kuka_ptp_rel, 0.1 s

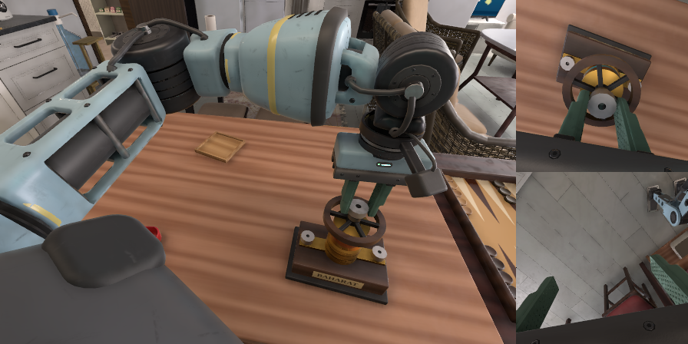R joints 137 35 55 132 63 98 7, 14 -527 1052, 0 0 -100, 0 100 0, 110. L joints 129 28 -89 100 -80 94 -76, 489 93 982, 0 -1 -100, -51 86 -1, 31. Torso joints 378. Base. Head 40 42. Camera 189 53 1287, 57 47 -67, 64 -77 0

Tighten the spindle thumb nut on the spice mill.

L: PTP_REL {A1 -0.60, A2 -0.04, A3 0.73, A4 -0.05, A5 -0.43, A6 0.58, A7 -11.66}
L: GRIP(0.2)
